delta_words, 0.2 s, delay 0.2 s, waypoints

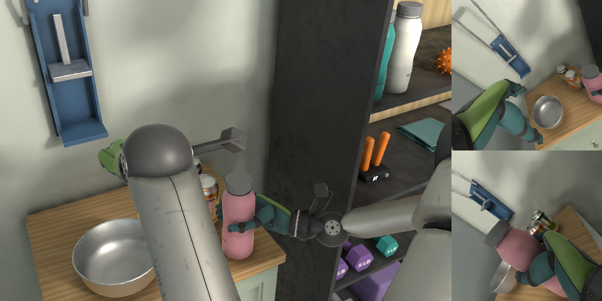R 5 635 698, -93 1 -37, -37 0 93, 50, tips 15 13 125, 21 78 126, 4 79 125, -12 79 122, -28 86 109. L -122 413 513, -11 96 25, 42 27 -87, 96, tips 15 10 124, 21 -102 125, 4 -104 125, -12 -104 122, -28 -103 103. Camera 740, 0 55 83, 100 0 0

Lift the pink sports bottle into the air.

R right 1 tipaway 0 close 7t500498500i500496500m500484500r500484500l500499500 L right 16 away 30 tipaway 4 cw 17 tipleft 2 close 3t500497500i500501500m500503500r500503500l500503501
